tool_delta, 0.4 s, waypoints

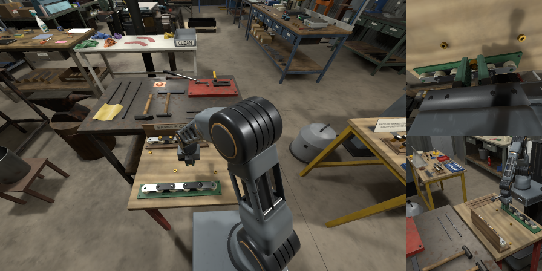R -62 619 379, 1 100 0, 100 -1 5, 16. Base. Camera 724, 0 75 66, 100 0 0

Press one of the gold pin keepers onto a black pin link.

R425376501500500500491 B500500500
